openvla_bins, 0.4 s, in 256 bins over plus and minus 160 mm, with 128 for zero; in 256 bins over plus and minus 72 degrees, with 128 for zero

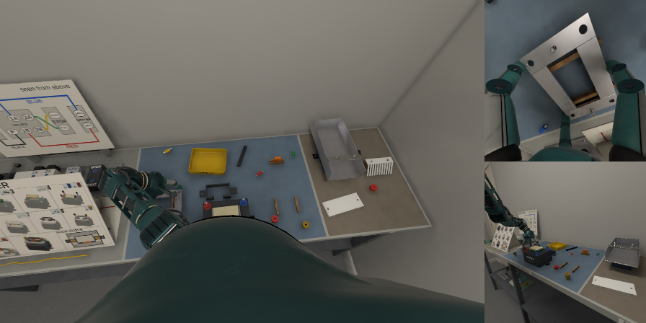R -309 140 859, 0 52 86, -81 51 -30, 134, tips 0 -75 155, 67 39 154, -63 37 155. Base. Camera 1688, 0 -52 -86

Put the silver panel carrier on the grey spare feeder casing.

128 114 103 128 128 128 201 128 130 127 126 127 127 130 127 127 128 128 128
